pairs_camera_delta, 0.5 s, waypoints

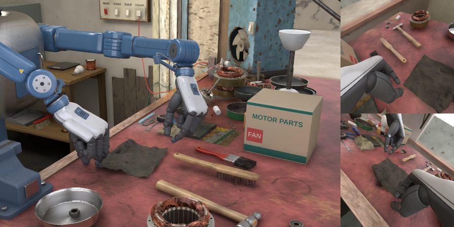R -237 140 1222, -3 89 45, 99 10 -12, 4, tips 22 48 176, 22 85 178, 9 62 106, -14 57 94, -30 56 84. L 5 69 1323, -43 84 33, -65 -54 53, 3, tips 21 -49 176, 22 -85 178, 8 -62 106, -14 -57 94, -30 -56 84. Camera 1452, 0 -94 -34

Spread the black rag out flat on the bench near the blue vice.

R: position x=+0 y=+4 z=+0 rotation rx=+0.0 ry=+0.0 rz=+0.4 grip=+2 thumb thumb_x=+0 thumb_y=+0 thumb_z=+0 index index_x=-1 index_y=+5 index_z=+1 middle middle_x=+0 middle_y=+1 middle_z=-1 ring ring_x=+0 ring_y=+0 ring_z=-1 little little_x=+0 little_y=+0 little_z=+0 | L: position x=-91 y=-10 z=-7 rotation rx=-5.4 ry=+15.4 rz=-0.4 grip=+1 thumb thumb_x=+0 thumb_y=+0 thumb_z=+0 index index_x=+0 index_y=+0 index_z=+0 middle middle_x=+0 middle_y=+0 middle_z=+0 ring ring_x=+0 ring_y=+0 ring_z=+0 little little_x=+0 little_y=+0 little_z=-1
